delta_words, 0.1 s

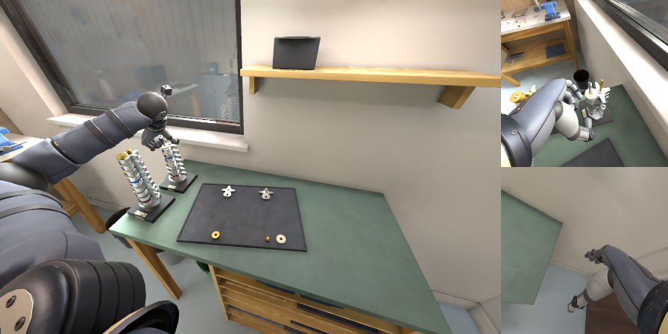R 545 280 132, 0 100 0, 51 0 86, 96, tips 15 -12 123, 21 106 124, 4 106 125, -13 107 122, -28 104 102. L -320 316 577, 22 88 42, 97 -14 -20, 27, tips 16 -17 106, 16 -76 108, 6 -43 74, -10 -40 66, -21 -39 59. Base. Head 30 36. Camera 559, 0 59 81, 100 0 0

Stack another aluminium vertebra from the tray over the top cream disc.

R right 1 L right 51 down 25 near 14 tipaway 1 ccw 2 tipright 4 open 1t500501500i500500500m500500500r500500499l500500500 B500500500 E500500
